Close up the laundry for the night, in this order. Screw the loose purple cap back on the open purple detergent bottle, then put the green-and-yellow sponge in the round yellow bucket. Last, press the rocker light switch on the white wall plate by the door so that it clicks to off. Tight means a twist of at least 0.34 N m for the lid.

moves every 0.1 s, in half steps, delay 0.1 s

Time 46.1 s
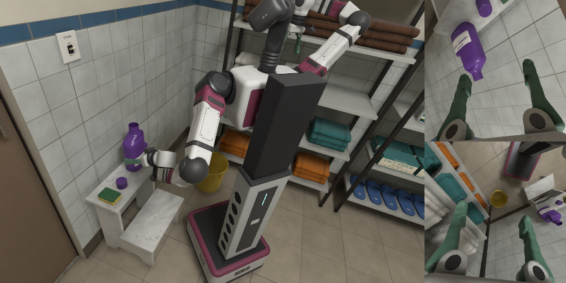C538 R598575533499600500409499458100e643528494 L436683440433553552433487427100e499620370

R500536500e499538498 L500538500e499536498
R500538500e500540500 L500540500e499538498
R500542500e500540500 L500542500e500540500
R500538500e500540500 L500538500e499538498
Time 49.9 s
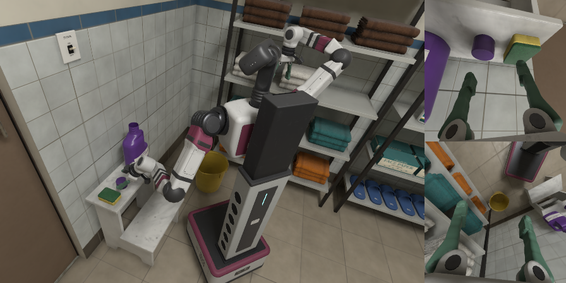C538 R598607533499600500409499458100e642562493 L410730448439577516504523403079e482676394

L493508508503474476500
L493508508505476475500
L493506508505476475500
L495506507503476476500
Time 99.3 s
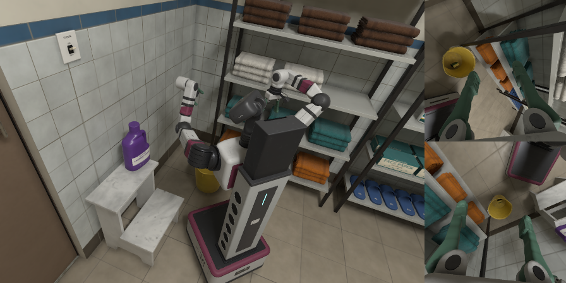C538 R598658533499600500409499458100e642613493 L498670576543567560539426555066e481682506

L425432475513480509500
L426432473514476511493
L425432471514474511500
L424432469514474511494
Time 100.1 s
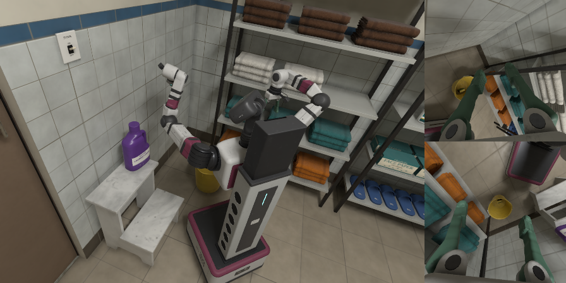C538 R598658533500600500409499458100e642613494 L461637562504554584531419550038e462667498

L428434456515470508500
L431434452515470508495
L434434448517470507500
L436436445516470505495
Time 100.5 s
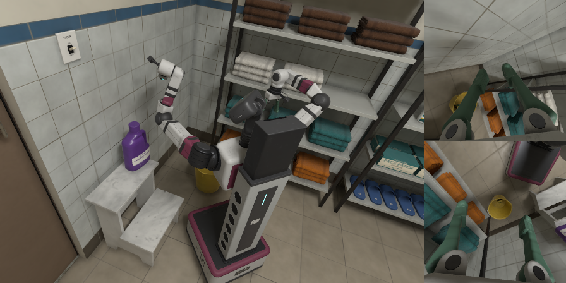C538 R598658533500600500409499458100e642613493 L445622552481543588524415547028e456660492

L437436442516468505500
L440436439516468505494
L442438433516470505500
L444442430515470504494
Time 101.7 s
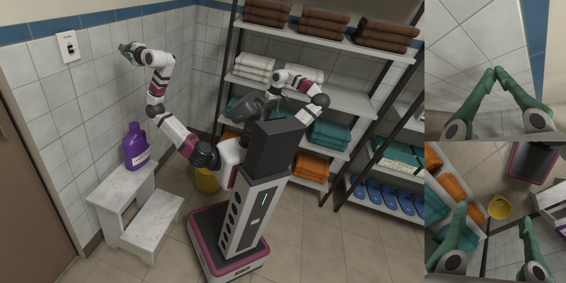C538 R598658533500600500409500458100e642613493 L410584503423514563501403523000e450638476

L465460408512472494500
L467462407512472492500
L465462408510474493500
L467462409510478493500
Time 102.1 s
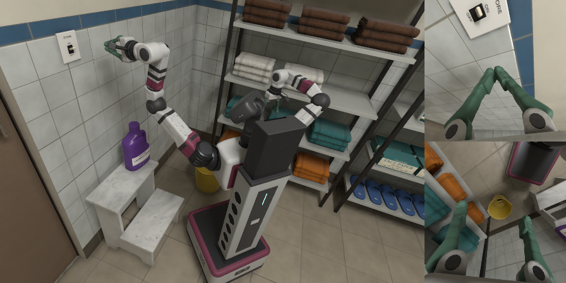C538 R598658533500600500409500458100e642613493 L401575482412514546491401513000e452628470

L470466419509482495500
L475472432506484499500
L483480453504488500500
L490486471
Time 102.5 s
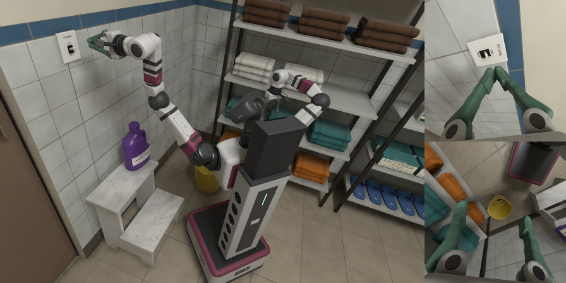C538 R598658533500600500409500458100e642613493 L395569465408514536487401506000e456618463

R500500500 L494492488501496502500
hold
hold
L501500502
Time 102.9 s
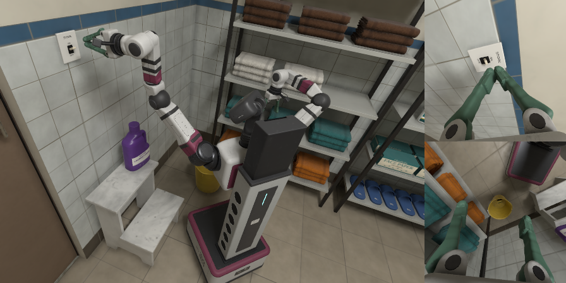C538 R598658533500600500409500458100e642613493 L394567462407514534487401505000e457616461

hold
L495500503
L483502506
L469504509
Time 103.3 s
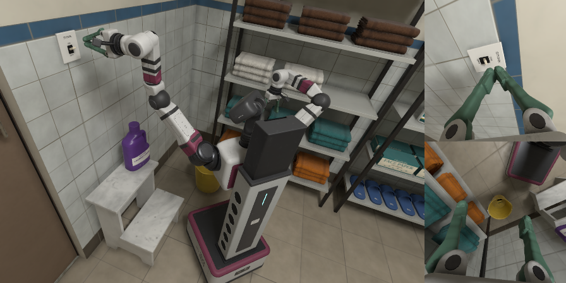C538 R598658533500600500409500458100e642613493 L393567463407514534487401505000e457616461

L459504512
L455504514
L455504514
L460508514
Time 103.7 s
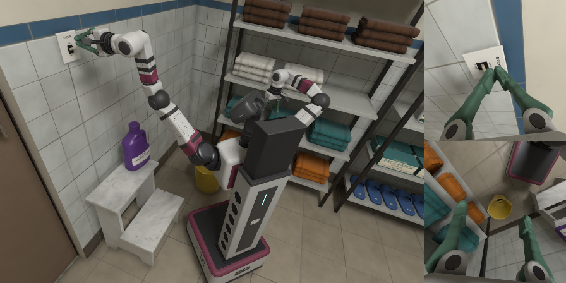C538 R598658533500600500409500458100e642613493 L385568465407514534487401505000e457616460

L468512512
L477518507
L488522504
L496524500
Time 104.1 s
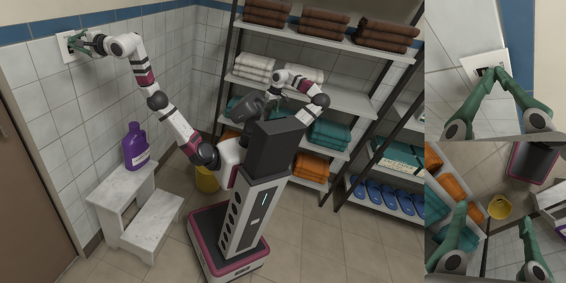C538 R598658533499600500409499458100e642613493 L377572468407514534487401505000e456617459

L498526501
L495524503
L493518504
hold
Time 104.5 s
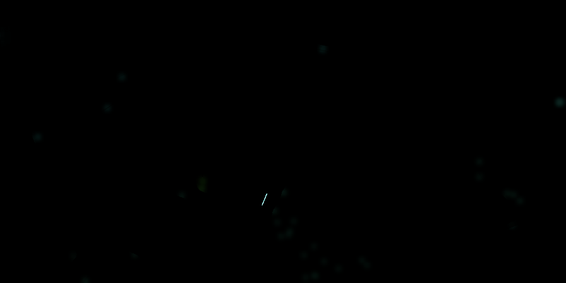C538 R598658533499600500409499458100e642613493 L378576468407513534487401505000e450625460

L494504501
hold
hold
hold
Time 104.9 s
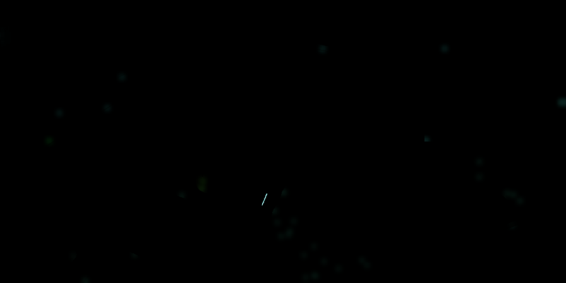C538 R598658533499600500409499458100e642613493 L378577468407514534487401505000e449626460

L504502498
L515502495500500500515
L530500489
L544498485500500500540
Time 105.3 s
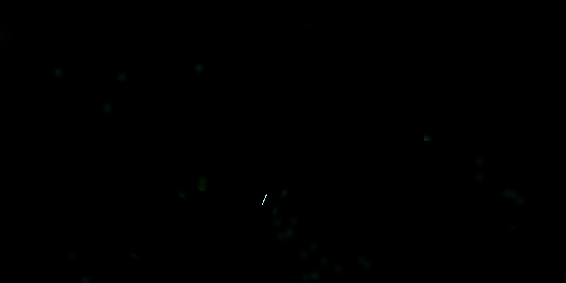C538 R597658533500600500409500458100e642613493 L380577467407514534487401505000e448627460

L547498483500500500540
L544500485500500500540
L542502486499502498540
L538502486499502498540
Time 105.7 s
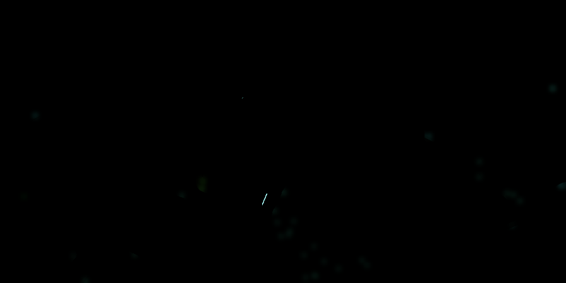C538 R598658533500600500409500458100e642613493 L390577463407513534488401505029e447628460

L529500487502500499540
L519500493502500499540
L508500498499500498540
L503500501499500498539
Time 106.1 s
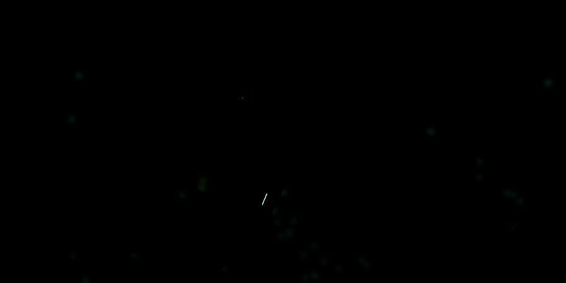C538 R598658533500600500409500458100e642613493 L396577461407513534487401504065e447628460

hold
hold
hold
hold
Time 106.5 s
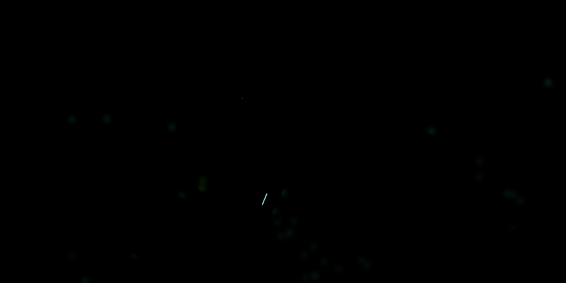C538 R598658533500600500409500458100e642613493 L396577461407514534487401505099e448627460

hold
hold
hold
hold
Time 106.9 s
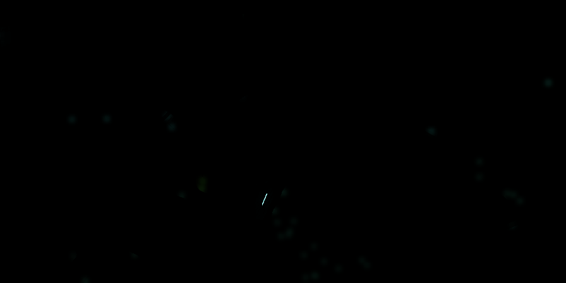C538 R598658533500600500409500458100e642613493 L396577461407514534487401505100e448627460

hold
hold
hold
hold
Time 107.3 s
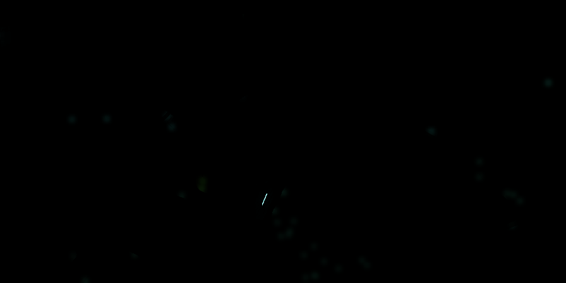C538 R598658533500600500409500458100e642613493 L396577461407514534487401505100e448627460

done
